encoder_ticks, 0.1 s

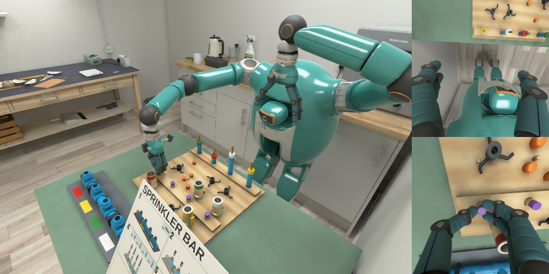R joints 88 43 -68 56 89 -85 -60, 619 -205 46, 0 7 -100, 0 100 7, 6, tips 0 -13 145, 12 11 146, -12 11 146. L joints 122 61 -63 114 -55 102 -3, 325 97 330, 0 0 -100, 0 -100 0, 126, tips 0 75 145, 12 -74 147, -12 -74 147. Torso joints 466. Base. Camera 947 422 635, -58 -61 -53, -73 68 2
3051,2537,1276,2682,3056,1080,1371,6,0,-13,145,12,11,146,-12,11,146,3439,2738,1329,3348,1422,3204,2018,126,0,75,145,12,-74,147,-12,-74,147,466,0,0,2048

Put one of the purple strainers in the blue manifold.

3055,2557,1282,2708,3059,1068,1385,0,0,-8,143,12,8,145,-12,7,145,3440,2738,1329,3348,1422,3203,2019,126,0,75,145,12,-74,147,-12,-74,147,466,0,0,2048
